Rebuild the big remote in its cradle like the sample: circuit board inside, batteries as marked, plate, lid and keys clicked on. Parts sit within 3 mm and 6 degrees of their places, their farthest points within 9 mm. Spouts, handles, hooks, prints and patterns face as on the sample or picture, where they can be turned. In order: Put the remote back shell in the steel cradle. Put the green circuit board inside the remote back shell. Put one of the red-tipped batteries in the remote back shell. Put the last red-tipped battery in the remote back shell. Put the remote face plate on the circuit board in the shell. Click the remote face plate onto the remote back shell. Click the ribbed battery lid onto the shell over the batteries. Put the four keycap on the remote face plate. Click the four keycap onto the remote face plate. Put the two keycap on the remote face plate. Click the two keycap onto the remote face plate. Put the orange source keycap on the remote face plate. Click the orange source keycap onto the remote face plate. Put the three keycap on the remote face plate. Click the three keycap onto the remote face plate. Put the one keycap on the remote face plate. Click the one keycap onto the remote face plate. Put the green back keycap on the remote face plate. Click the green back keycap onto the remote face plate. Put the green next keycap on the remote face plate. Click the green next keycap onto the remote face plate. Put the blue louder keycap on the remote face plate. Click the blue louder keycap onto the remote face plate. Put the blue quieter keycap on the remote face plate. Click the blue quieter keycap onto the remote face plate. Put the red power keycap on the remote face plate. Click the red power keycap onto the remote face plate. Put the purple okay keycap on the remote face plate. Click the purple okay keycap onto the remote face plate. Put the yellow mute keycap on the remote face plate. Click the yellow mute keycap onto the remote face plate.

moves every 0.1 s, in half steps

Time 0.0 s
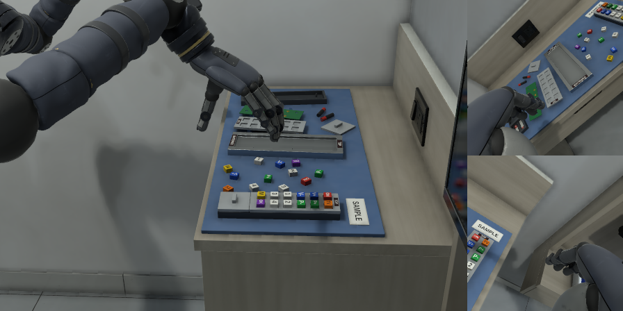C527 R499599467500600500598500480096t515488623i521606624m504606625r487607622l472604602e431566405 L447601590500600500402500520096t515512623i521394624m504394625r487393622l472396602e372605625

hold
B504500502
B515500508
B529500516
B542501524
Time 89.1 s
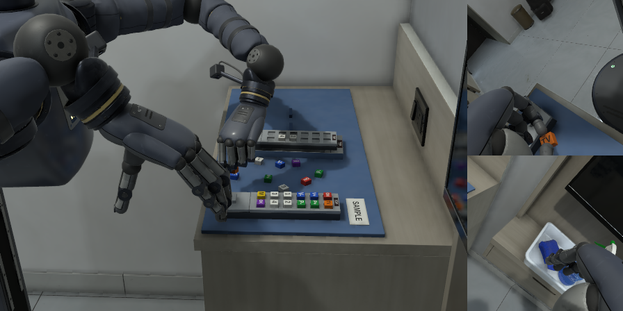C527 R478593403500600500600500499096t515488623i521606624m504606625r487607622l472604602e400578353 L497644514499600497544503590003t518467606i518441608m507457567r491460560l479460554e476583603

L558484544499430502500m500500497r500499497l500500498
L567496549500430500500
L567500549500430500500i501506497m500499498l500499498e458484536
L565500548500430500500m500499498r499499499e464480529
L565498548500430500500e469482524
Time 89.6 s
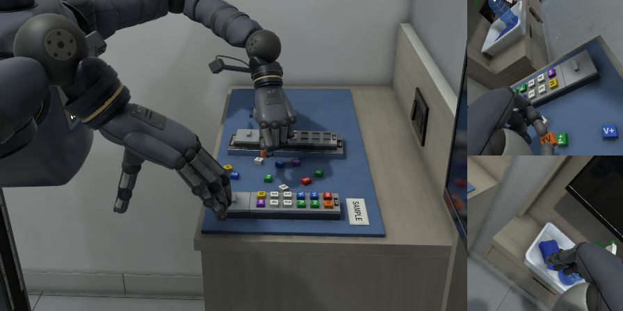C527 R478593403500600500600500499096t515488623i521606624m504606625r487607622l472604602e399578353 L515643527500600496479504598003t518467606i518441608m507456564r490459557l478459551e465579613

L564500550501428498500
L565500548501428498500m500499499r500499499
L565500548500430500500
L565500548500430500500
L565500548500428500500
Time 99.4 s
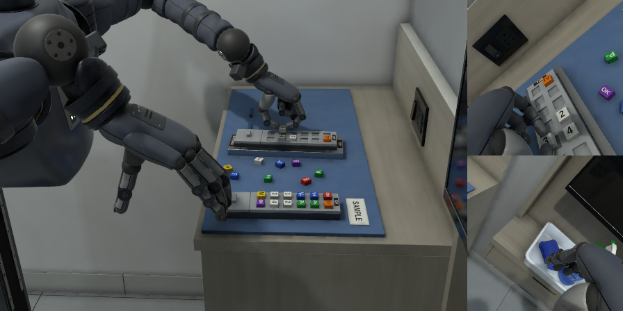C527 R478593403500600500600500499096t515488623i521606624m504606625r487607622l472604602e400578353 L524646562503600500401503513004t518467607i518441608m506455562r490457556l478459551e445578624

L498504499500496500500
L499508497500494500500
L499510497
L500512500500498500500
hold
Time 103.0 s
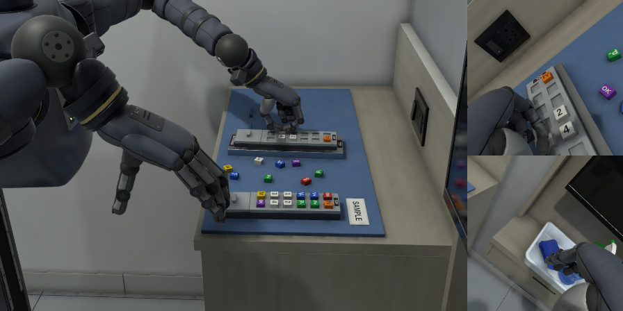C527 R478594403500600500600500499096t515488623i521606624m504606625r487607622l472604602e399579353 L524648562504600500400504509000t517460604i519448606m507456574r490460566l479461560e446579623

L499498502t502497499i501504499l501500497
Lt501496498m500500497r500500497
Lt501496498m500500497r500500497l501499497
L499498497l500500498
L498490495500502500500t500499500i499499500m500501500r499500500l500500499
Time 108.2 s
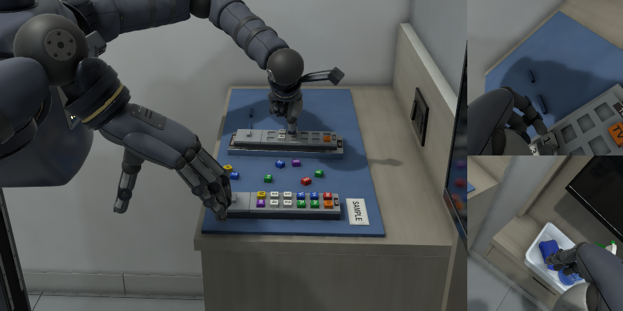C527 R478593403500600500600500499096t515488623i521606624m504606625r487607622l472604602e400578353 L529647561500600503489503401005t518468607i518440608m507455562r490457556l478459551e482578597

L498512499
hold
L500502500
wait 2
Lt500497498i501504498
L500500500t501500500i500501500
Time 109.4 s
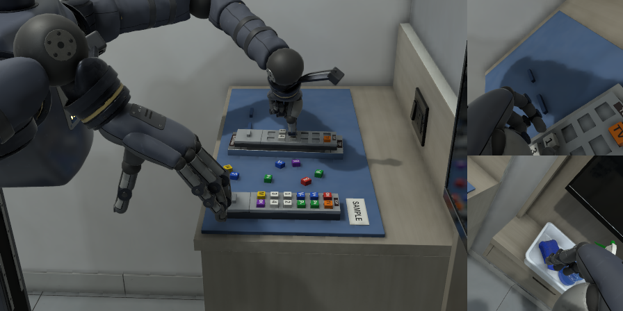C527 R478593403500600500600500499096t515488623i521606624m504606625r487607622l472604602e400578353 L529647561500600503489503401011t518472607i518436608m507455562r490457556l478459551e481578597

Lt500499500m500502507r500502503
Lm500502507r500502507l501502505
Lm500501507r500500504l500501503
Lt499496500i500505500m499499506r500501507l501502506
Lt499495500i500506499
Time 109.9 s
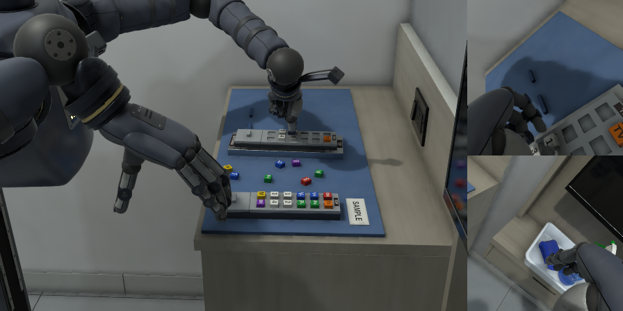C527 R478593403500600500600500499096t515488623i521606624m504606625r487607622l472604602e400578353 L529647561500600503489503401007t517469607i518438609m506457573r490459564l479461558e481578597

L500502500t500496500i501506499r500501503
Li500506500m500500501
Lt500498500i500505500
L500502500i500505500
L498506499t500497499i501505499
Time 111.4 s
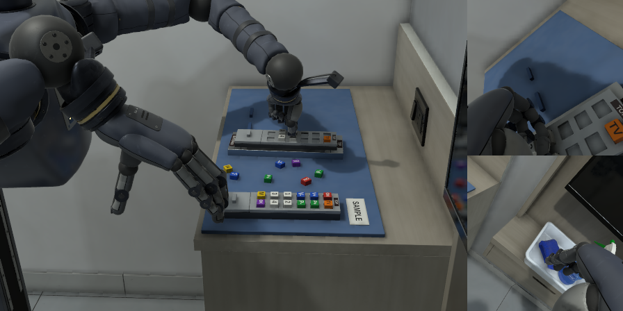C527 R477593403500600500600500499096t515488623i521606624m504606625r487607622l472604602e399578353 L529648561502600504490504401000t517459605i520448606m506456574r490460566l479461560e482580596

L499498506t501498502e498488504
L500500504501502503500t501501500i500499501e500496500
Lt501499499i500504499m500500499r500500499l500499499e501500498
L499502502500500500500t501497497i501506497m500500497r500500497l501500497
Lt501495497i501506497l501500497
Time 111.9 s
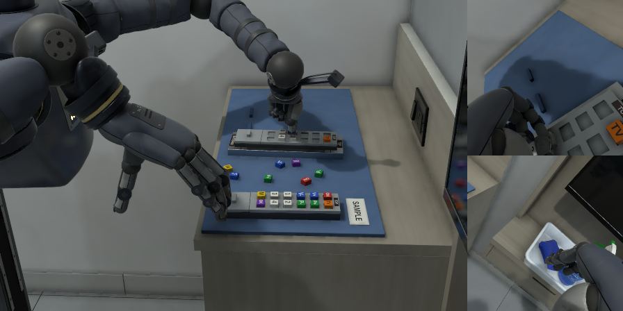C527 R478593403500600500600500499096t515488623i521606624m504606625r487607622l472604602e400579353 L529648561501600504489504401000t518459605i519448606m506456572r490460564l479461558e482578596

Lm500500497r500500497l501500497
L498498499
L501484494500502500500t500500499i500500499l500499500
L506470485500504500500t500507501i499492501m500500502r500500502l500500502e508478489
L514474457500510500500t500512502i498487501r500499503l500500503e520466470
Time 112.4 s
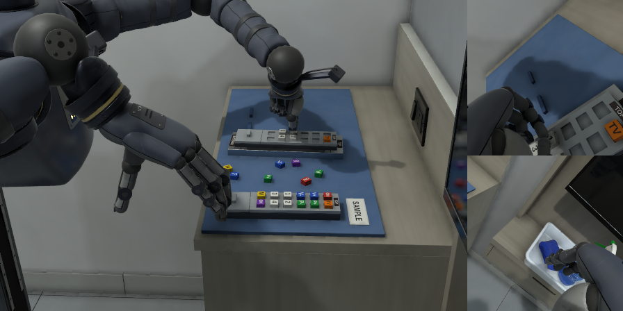C527 R478593403500600500600500499096t515488623i521606624m504606625r487607622l472604602e400578353 L530644559501600503487504401000t518462605i519444607m506456571r490460563l479461557e482576596

L521488432500514500500t500512503i498488502m500500502r500500502l500500502e534478450
L525500416500516500500i499493501m500500502r500500502l500500502
L527504412500516500500t500503499m500500502
L525508411500516500500
L523510415500518500500t500500499
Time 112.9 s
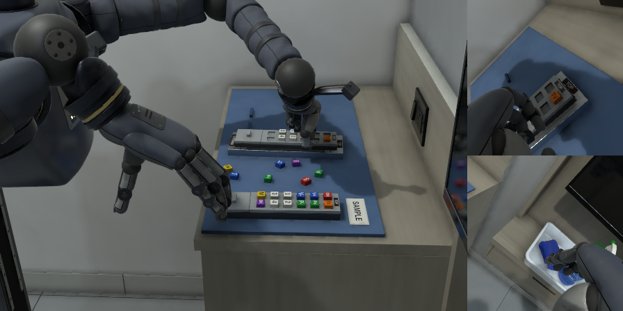C527 R478593403500600500600500499096t515488623i521606624m504606625r487607622l472604602e400578353 L537644536501600504472504404012t517472606i517434608m506457574r490460566l479461560e492575579

L520530429500518500500e523514440
L515548447500514500500e516518454
Re500500500 L509548471498510499500
L502540492
L499522502
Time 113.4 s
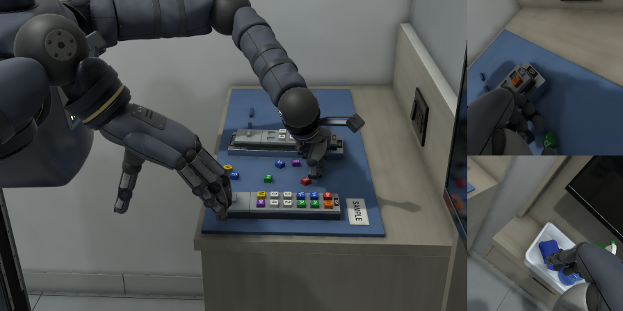C527 R478593403500600500600500499096t515488623i521606624m504606625r487607622l472604602e400578353 L539655526501600503463503407012t518472606i517434608m506457574r490460566l479461560e496580568

L499508502
hold
hold
L500500500500504500500t500496500i500505500
L502500501500506500500t500495500
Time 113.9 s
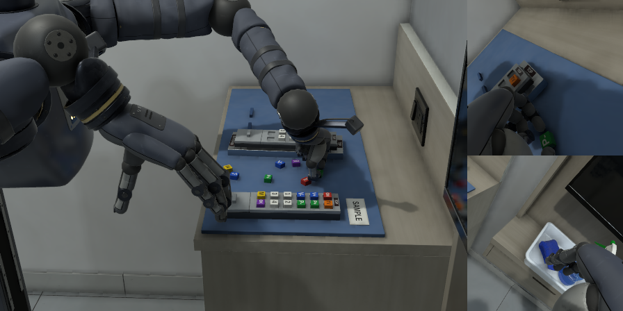C527 R478593403500600500600500499096t515488623i521606624m504606625r487607622l472604602e400578353 L539656526501600503461503408009t517470606i518436608m506457574r490460566l479461560e496581568

Li501505500
Li501506500
Li501506500
Lt500502499i500502498
Lt500498498i500503497m500500498r500500498l500500498
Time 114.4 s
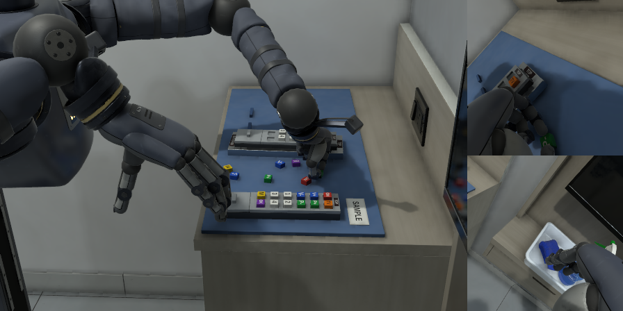C527 R478593403500600500600500499096t515488623i521606624m504606625r487607622l472604602e400578353 L540655526501600503460503408006t517469606i518441608m506457574r490460566l479461560e496580569

L498500499500502500500m500500497r500500497
L498488499500510500500t501495498i501504498m500500497l500500497
L499474502500520500500i501506498m500500497r500500497
L500470504500540500500t500495498m500500497r500500497l501499498
L499474506500560500500t500494497i501507497m500500497l501499498
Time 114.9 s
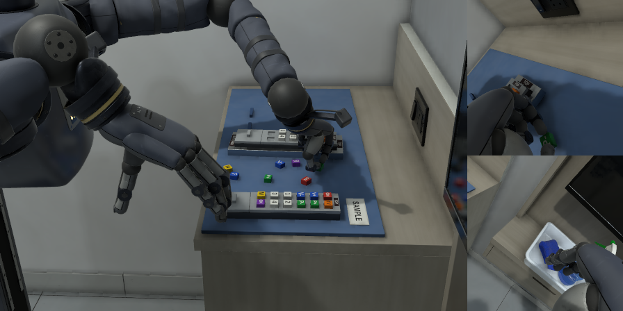C527 R478593403500600500600500499096t515488623i521606624m504606625r487607622l472604602e400578353 L539651526502600503440503420005t518468607i518440608m506456569r491460561l479460556e494577573

L499476511500570500500m500500497r500500497l501499498e474464561
L499478515500572500500
L497482519500572500500m500500497r499499497l500500498
L495486522500572500500
L496488525498572499500m500500497l500500498e445484577
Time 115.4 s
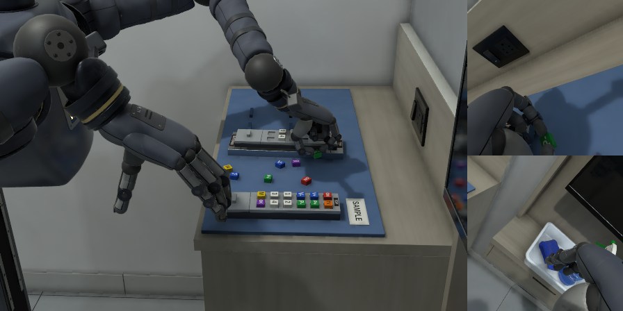C527 R478593403500600500600500499096t515488623i521606624m504606625r487607622l472604602e399578353 L539646531503600501403503475005t518468607i518440608m506456565r490459558l479460553e485570592

L497492528498572499500e442482571
L497496528500572500500m500499498r500499499l500499498
L497498528500574500500
L497496528499572502500
L496498525499570502500r500499499e471466521
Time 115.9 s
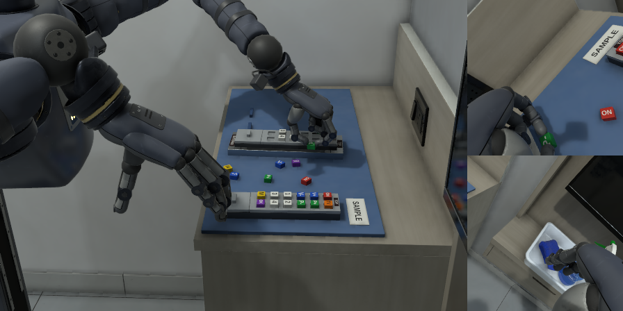C527 R478593403500600500600500499096t515488623i521606624m504606625r487607622l472604602e400579353 L537645538502600499409502541005t518468607i518440608m506455562r490458556l478459551e470567608

L498496521498560499500e483458507
L502496517499548497500e488476505
L500498516501542498500e490512510
L500498516500544500500e488544518
L497500519500548500500e487562520
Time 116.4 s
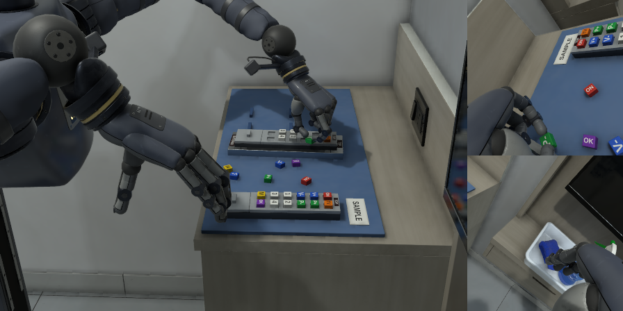C527 R478593403500600500600500499096t515488623i521606624m504606625r487607622l472604602e399578353 L538644543502600497436503577005t518468607i518440608m506455562r490457556l478459551e467565611

L496498520500554500500e489566517
L495498522500562500500e504552502
L496498525500568500500e517534489
L497500523500572500500e528526477
L497502523500570500500e533520472
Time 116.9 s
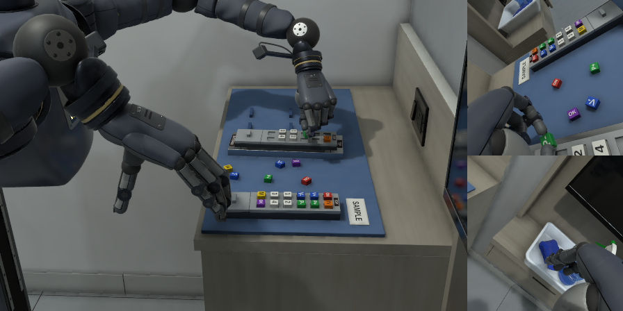C527 R478593403500600500600500499096t515488623i521606624m504606625r487607622l472604602e399578353 L536644549500600497491503600005t518468607i518440608m506455562r490457556l478459551e468578611

L498508521500554500500e529514475
L498516517500534500500
L497516510500516500500
hold
hold
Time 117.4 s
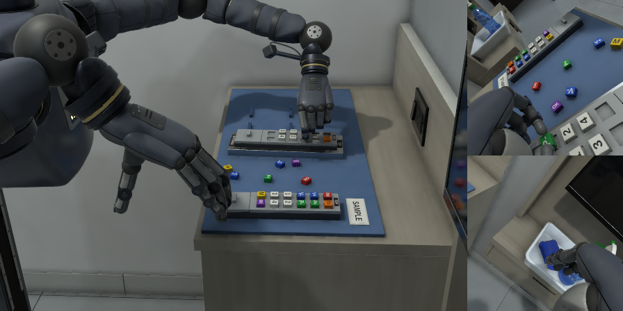C527 R478593403500600500600500499096t515488623i521606624m504606625r487607622l472604602e400578353 L536646552499600496513504599005t518468607i518440608m506455562r490457556l478459551e473581607

L499502502500502500500
L497506501502506501500
L497510501
L497512501
L499508502
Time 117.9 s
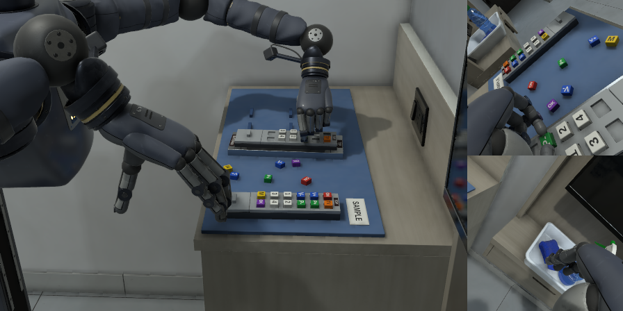C527 R478593403500600500600500499096t515488623i521606624m504606625r487607622l472604602e400578353 L535648553499600497515503599005t518468607i518440608m506455562r490457556l478459551e473581606

hold
hold
hold
Lt500497498i501504498
L500502500t500500501i500501500
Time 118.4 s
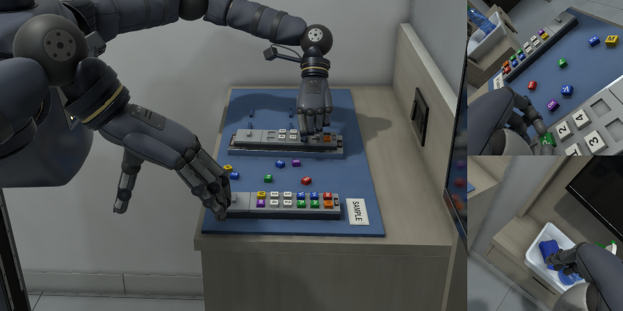C527 R478593403500600500600500499096t515488623i521606624m504606625r487607622l472604602e400578353 L535648553499600497515503599005t518468606i518440608m506455562r490457556l478459551e473582606

L500500500t500502500i500499500
Lt500503500i499497500
L500494500t500504501i499496500
L500488500t500501500i500496500m500501503r500501502l500501501
Lm500501507r500503503l500502505
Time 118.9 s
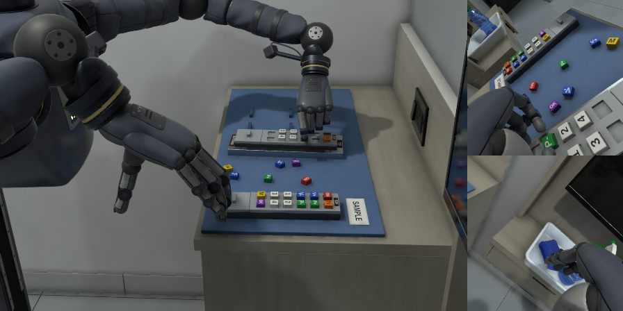C527 R478593403500600500600500499096t515488623i521606624m504606625r487607622l472604602e400578353 L536647553499600497515503599010t518471607i518436608m506456564r490458557l478459551e473581606

Lm500502507r500502506
Lm500500506r500501504
Lm500500505r500500503l501500502
Lt500496500i500505500m500499504r500500505l501500504
Lt500495500i500506500
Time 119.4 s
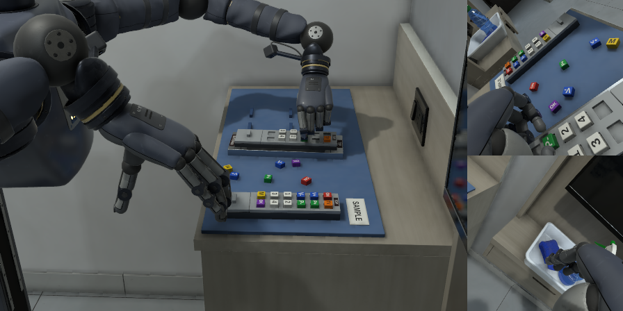C527 R478593403500600500600500499096t515488623i521606624m504606625r487607622l472604602e400578353 L536647553499600497515503599007t518469607i518438608m506457573r490460564l479461558e473581606

L503500499i501506500
Li501506500
Lt500499500i501506500
L500504500t500498499i501506499
L500506500t500497500i501505499
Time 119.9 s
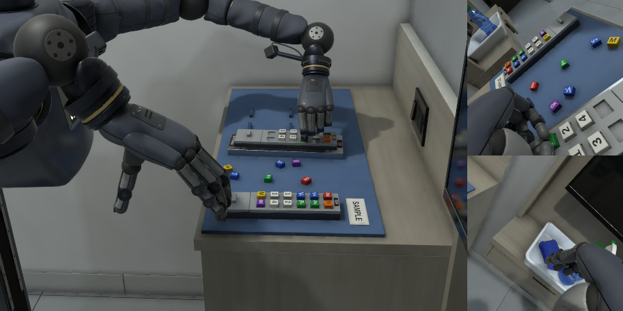C527 R478593403500600500600500499096t515488623i521606624m504606625r487607622l472604602e400578353 L536647552499600497515503599000t518464606i519447608m506456574r490460566l479461559e473581606

L500512500498498499500t500497500i500503499
L499518502498494499500t500497500
L498528504t500497500
L500538504502496501500t500497501
L499544506
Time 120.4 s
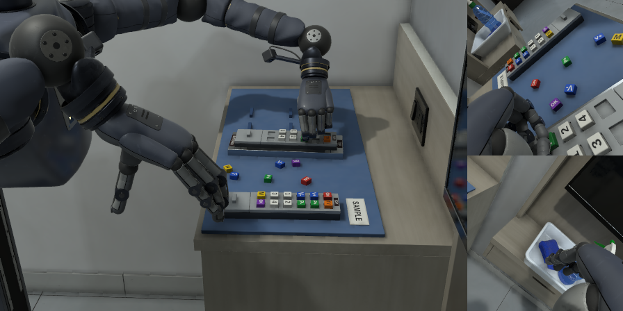C527 R477593403500600500600500499096t515488623i521606624m504606625r487607622l472604602e399578353 L536649552500600496511504599000t517460604i520449605m507456574r490460566l479461559e473583606

L499548506
L499548506
L499544506
L497522505503504504500t500504503i499497503e504498497
L498502504503508504500t501501502i500499502m500500499r500500499l500500499e501490498
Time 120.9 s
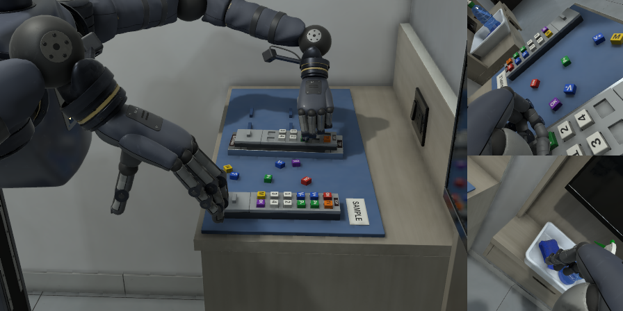C527 R477594403500600500600500499096t515488623i521606624m504606625r487607622l472604602e399578353 L536648552500600496513504599000t517460604i519448605m507456574r490460566l479461559e473582606

L499498502t501499500i500502500m500500497r500500497l500500497
Lt501497499i501503499l501500497
Lt501496499i501504499m500500497r500500497
Lm500500497r500500497l501499498
L498498499i500503499l500500498
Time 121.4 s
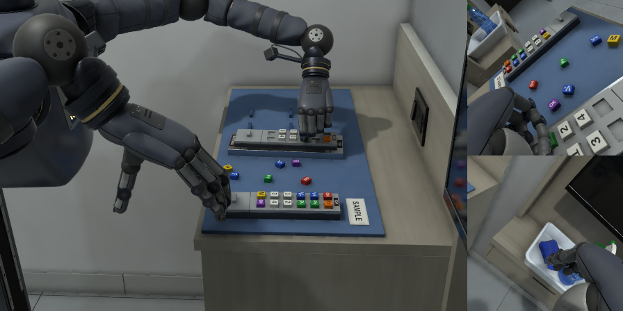C527 R478593403500600500600500499096t515488623i521606624m504606625r487607622l472604602e400578353 L536648552499600497515503599000t518460605i520449606m507456569r490460562l479460555e473582606

L495488493t500500499i499499500m500501500r500500499l500500499
L485476481t500506501i498491501m500500503r500500502l500500502
L470480459499502497500t500511502i498486501m500500505r500499504l500501503
L456490438501504498500t499511503m500501503
L448498427500506500500t500507502m500500502r500500502l500500502e499486502
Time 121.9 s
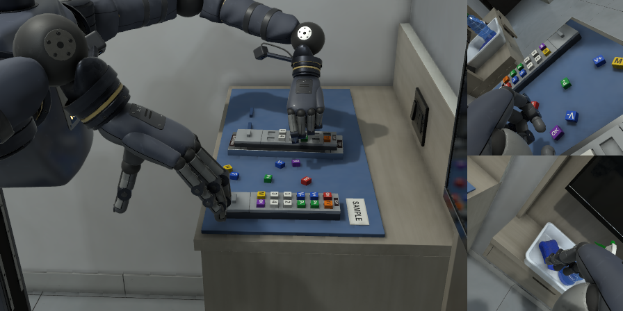C527 R478593403500600500600500499096t515488623i521606624m504606625r487607622l472604602e400578353 L528644542500600497517503599009t517471607i518435607m507457573r490459565l479461558e472580608

L446500423t500503499r500500502l500500502
L446502423499504502500
L446506426499504502500t500500499
L456526438500504500500
L468546454500504500500
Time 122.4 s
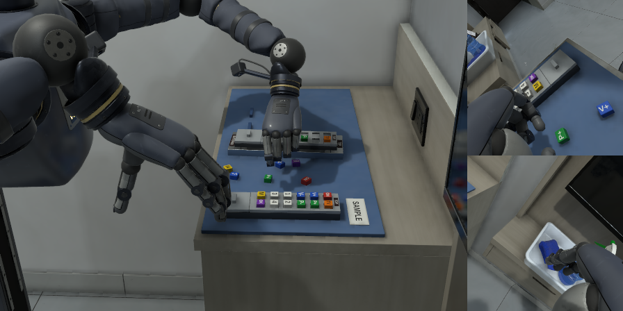C527 R478593403500600500600500499096t515488623i521606624m504606625r487607622l472604602e399578353 L515648523499600497521503598011t518472606i518435608m507456574r490459566l478461560e474579605

L484550475e511520488
L493542492e506516492
L500524500498500499500e501508498
hold
hold
hold
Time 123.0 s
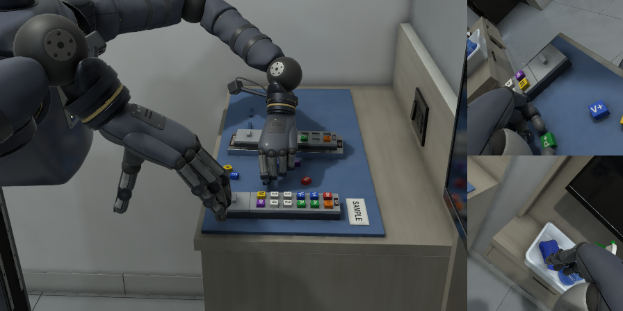C527 R478593403500600500600500499096t515488623i521606624m504606625r487607622l472604602e399578353 L514656521499600496521504598011t518472606i518434608m507456574r490459566l478461560e476582603

L500500500500502500500t500495500i500505500
L502498501500504500500
L503498499500504500500i501505500
L501500498t500498500i501505500
Lt500502500i500501500
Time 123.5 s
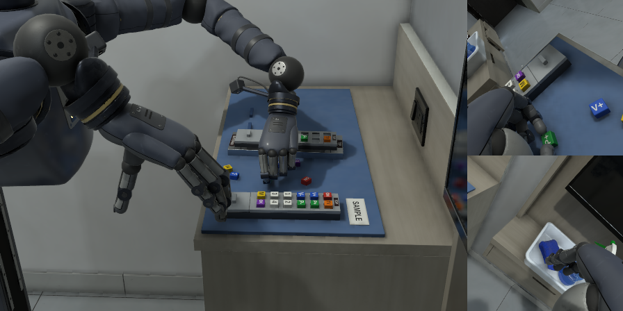C527 R478593403500600500600500499096t515488623i521606624m504606625r487607622l472604602e399578353 L514655521499600496523504597005t518468607i518440608m507456574r490459566l478461560e476583603

Lt500500499i500502499r500500499l500500499
Lt500497497i500504497m500500497r500500497l501500498
L500498500t500498498i500502498l501500497
L500480500t501496498i501505498m500500497r500500497
L503458504500498500500t500496498i501506498m500500497r500500497l500500497
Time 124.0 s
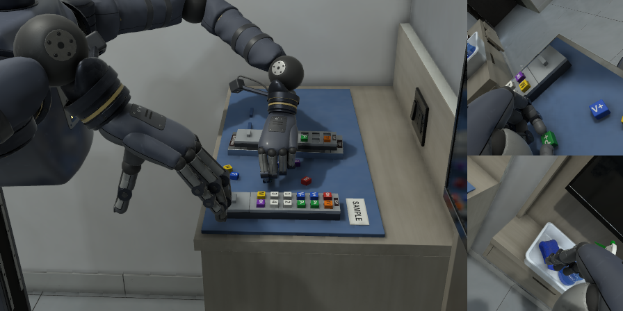C527 R478593403500600500600500499096t515488623i521606624m504606625r487607622l472604602e399578353 L514654521499600496523504597005t518468606i518440608m507456571r490460563l479461557e476582603

L518444521500496500500t500495498i501507498m500500497
L536444539500494500500t500494497i501507497m500500497r500500497l501499498
L551464557500494500500m500500497l501499498e493482510
L561488569500494500500m500500497r499500497l500499498
L567498574500494500500
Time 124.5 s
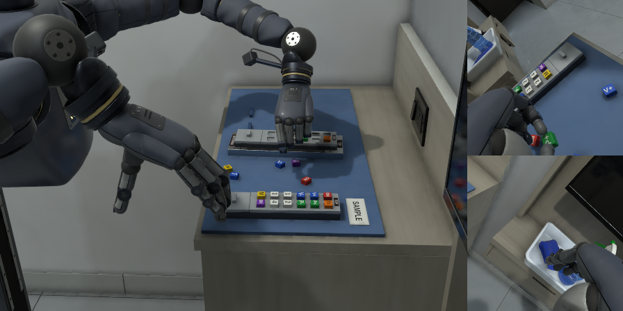C527 R478593403500600500600500499096t515488623i521606624m504606625r487607622l472604602e399578353 L524643533500600496519504598005t518468607i518440608m507456566r490460559l479460553e474578606

L567500574500494500500m500500497r500499498l500499498
L563500572502496501500
L560502566502496501500
L544514546500496500500m500499499r499499499l500499499e516504483
L524522527e514506487
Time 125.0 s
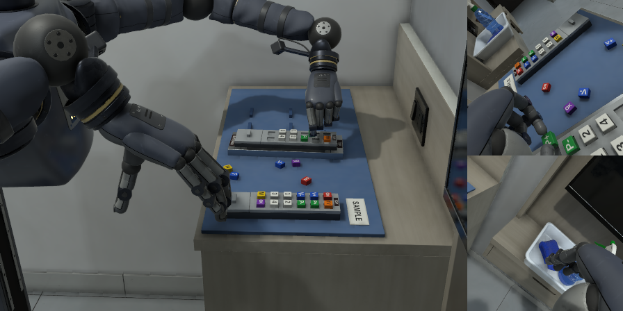C527 R478593403500600500600500499096t515488623i521606624m504606625r487607622l472604602e399578353 L540644550499600496514504599005t518468607i518440608m507456563r490458557l479459551e477581603

L510516512
L503506504t500494497r500499499
hold
hold
L501502498
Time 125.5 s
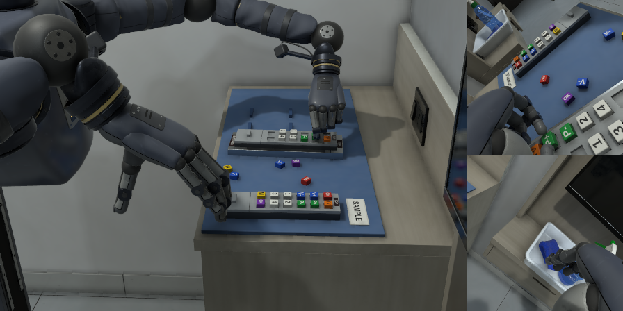C527 R478593403500600500600500499096t515488623i521606624m504606625r487607622l472604602e399578353 L542646552499600496514504599005t518468607i518440608m507455563r490457556l478458551e477581602

L504506497
L501510498
L501512498
L500508500
hold
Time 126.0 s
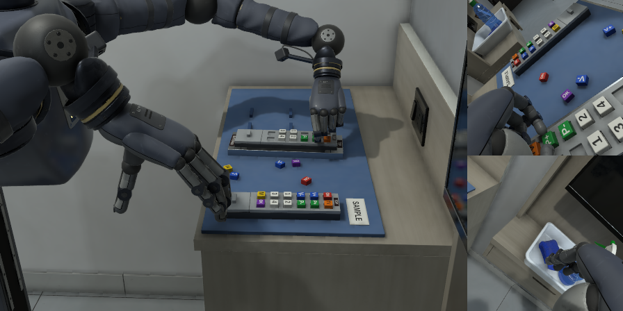C527 R478593403500600500600500499096t515488623i521606624m504606625r487607622l472604602e399578353 L542648551500600496514504599005t518468607i518440608m507455563r490457556l478458551e478582601

hold
hold
L500502500t500496498i501506497
L500500500t500499499i500502499
Lt500501500i500499500
L500500500t500503500i500498500
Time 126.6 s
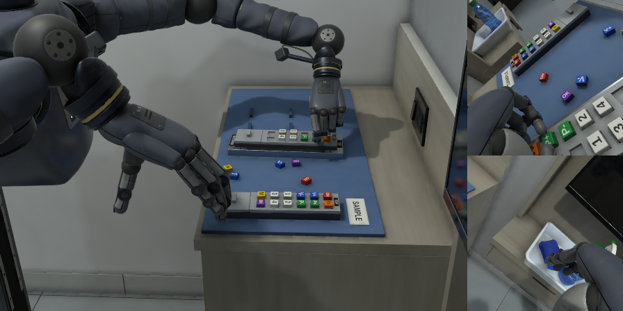C527 R478593403500600500600500499096t515488623i521606624m504606625r487607622l472604602e399578353 L542648551499600496514504599006t518468606i518440608m507455563r490457556l478458551e478582601

L500494500t500504501i500496500
L500488500t500502500i500496500m500501503r500501502l500501501
Lm500501506r500503503l500502505
Lm500500506r500502506l500501504
Lm500500506r500501504l501502504
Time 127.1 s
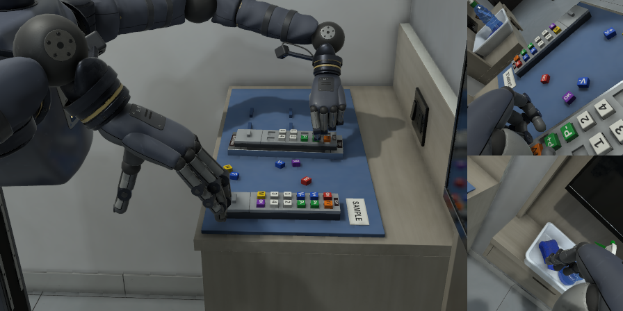C527 R478593403500600500600500499096t515488623i521606624m504606625r487607622l472604602e399578353 L542647551499600496514504599010t518471607i518435608m507456569r490460561l478460555e478582601

Lm499500506l501501504
Lt500496500i500505500r500500505l501501504
Lt499495500
Li500506500m500500501l500500502
Li501506500
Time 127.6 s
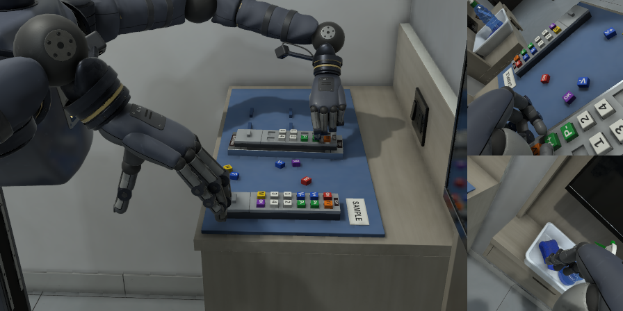C527 R478593403500600500600500499096t515488623i521606624m504606625r487607622l472604602e399578353 L542647551499600496514504599003t517466607i518441609m506457574r490460566l479461560e478582601

L500502500t500498500i501506500
L500504500i501506499
L500506500t500497500i500505499
L500512500500498500500t500497500
L500518500500496500500t500497500i500502500
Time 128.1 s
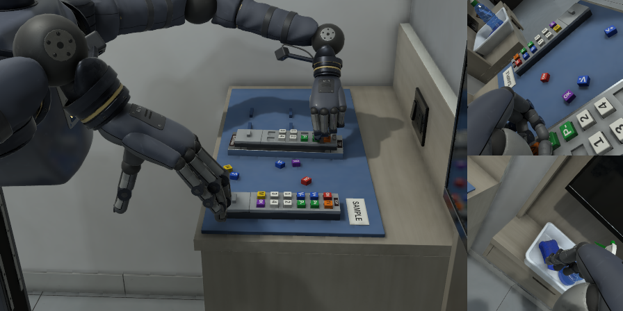C527 R478593403500600500600500499096t515488623i521606624m504606625r487607622l472604602e399578353 L543648551500600496513504599000t517462606i519449607m506457574r490460566l478461560e478582601

L499528502502496501500t500497500
L498538504t501497501
L499546506502498501500
L499550506
L499550506
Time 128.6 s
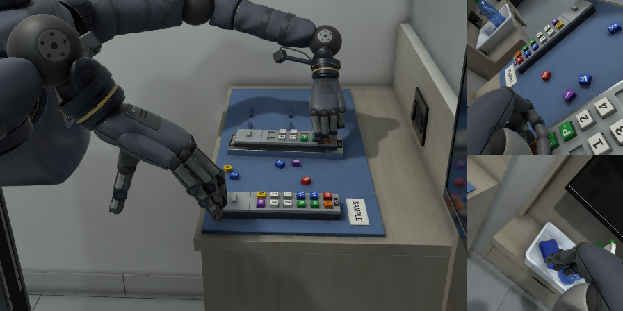C527 R477593403500600500600500500096t515488623i521606624m504606625r487607622l472604602e399578353 L543649551501600495510504599000t517460604i520449605m506457574r490460566l478461560e477584601

L499546506
L498524504503504504500
L498502504503508504500t501502502i500499502e504492497
L499500502t501499500i500502500m500500498r500500498l501499498
L497500501t501496498i501505498m500500497r500500497
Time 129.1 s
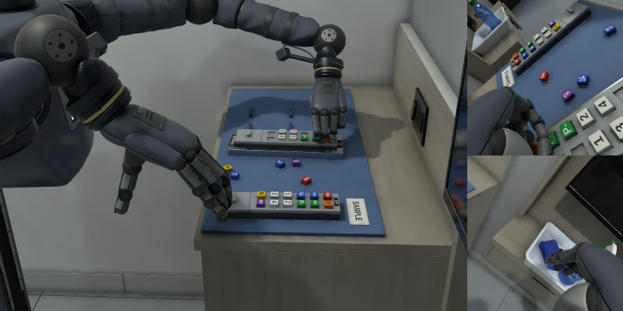C527 R478593403500600500600500499096t515488623i521606624m504606625r487607622l472604602e399578353 L543648551499600497514503599000t518461605i519449606m506456573r490460565l479461559e478582601

Lt501495498m500500497r500500497l501500497
Lt501495498m500500497r500500497l501500497
L498498499l500500498
L490486493t501498499i500500499m500500499r500500499l500499500
L478474486500502500500t500505502i499492501m500500503r500500502l500500502
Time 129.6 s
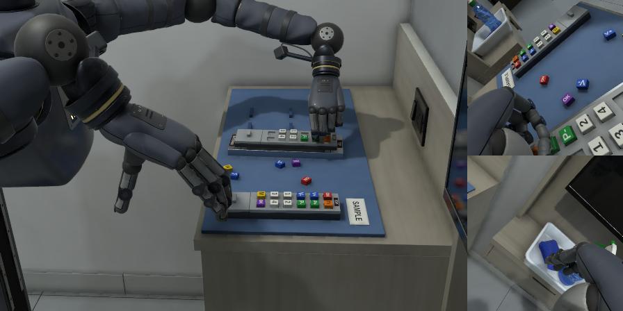C527 R478593403500600500600500499096t515488623i521606624m504606625r487607622l472604602e399578353 L541646550499600497514503599000t518460606i520449607m506456570r490460562l479460556e477582602

L452478472500506500500t500510502i498486501m500500505l500501504
L427490459500508500500t500511502m500501503r500500502l500501503e470484531
L416496453498508499500t500507501m500500502r500500502e467486532
L413500451498508499500t500502499i499498500r500500502e469490529
L411500450500510500500
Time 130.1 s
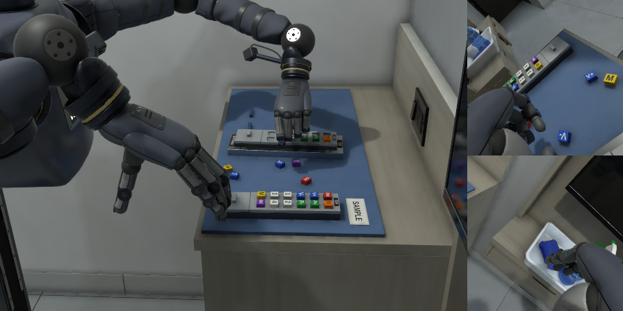C527 R478593403500600500600500499096t515488623i521606624m504606625r487607622l472604602e400578353 L521644539500600497521503598010t518471607i518435608m506457574r490460566l479461559e470578609

L412500448499510502500t500500499
L414500449499508502500
L414506452500508500500
L427526459500510500500e500502500
L446548469499508502500
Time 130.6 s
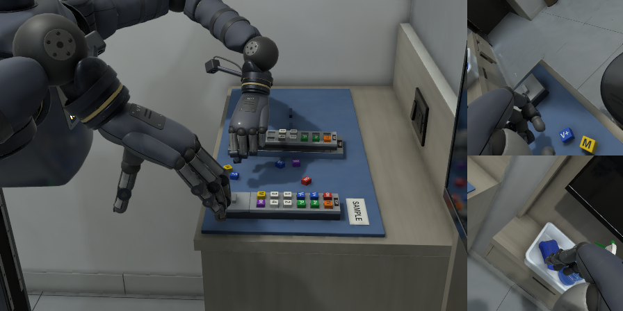C527 R478593403500600500600500499096t515488623i521606624m504606625r487607622l472604602e400578353 L499648526500600497530503595010t518471606i518435608m506457574r490460566l479461559e466578612

L471554482499506502500
L489546494
L499526502
hold
L500500500
